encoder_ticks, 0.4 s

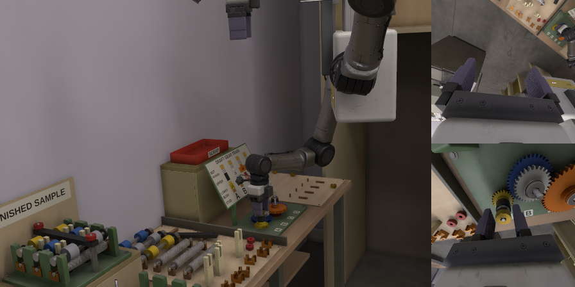R joints 11 11 -48 100 16 -99 74, 353 -43 76, 0 0 -100, -42 -91 0, 36. L joints 12 125 12 104 130 -103 19, 327 461 729, 0 0 -100, 0 -100 0, 94. Torso joints 499. Base. Camera 173 1678 756, 18 -95 -23, -98 -17 -7
2178,2177,1504,3183,2232,924,2893,36,2188,3468,2180,3231,3531,876,2259,94,499,0,0,2048

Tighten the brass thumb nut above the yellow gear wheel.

2289,2254,1345,3186,2356,980,2438,36,2189,3468,2180,3232,3531,877,2260,94,499,0,0,2048
